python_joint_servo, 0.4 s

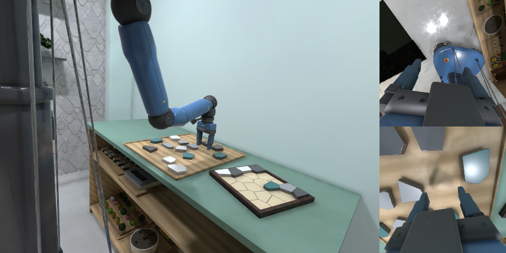R joints 44 17 88 0 -106 7, 407 -537 813, -1 0 -100, -78 -63 1, 67. L joints 2 -17 127 0 -111 -2, 321 225 817, 0 0 -100, 0 -100 0, 94. Torso joints 657. Base. Camera -563 -367 1133, 97 -8 -23, -6 -99 11
right.servo_j([0.772, 0.304, 1.542, -0.009, -1.852, 0.119])
right.gripper.move(0.067)
left.servo_j([0.039, -0.292, 2.224, -0.001, -1.932, -0.039])
left.gripper.move(0.094)
torso.move(0.657)
base.move(0.000, 0.000, 0.000)

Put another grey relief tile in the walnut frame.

right.servo_j([0.626, 0.358, 1.432, 0.001, -1.789, 0.572])
left.servo_j([0.039, -0.293, 2.225, 0.000, -1.932, -0.039])
